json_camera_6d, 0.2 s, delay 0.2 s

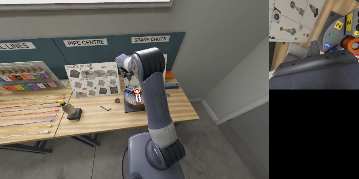R -47 -90 792, 17 48 86, 73 52 -44, 0. Base. Head -5 50. Camera 699, 0 -64 -77
{"arm": {"position": [-0.047, -0.090, 0.792], "rotation": [0.658, -0.707, 0.259, 0.733, 0.521, -0.438], "gripper": 0.000}, "base": [0.000, 0.000, 0.000], "head": [-0.088, 0.874]}

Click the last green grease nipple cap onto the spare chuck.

{"arm": {"position": [-0.103, -0.118, 0.810], "rotation": [-0.054, -0.973, 0.224, 0.998, -0.046, 0.038], "gripper": 0.000}, "base": [0.000, 0.000, 0.000], "head": [-0.089, 0.874]}
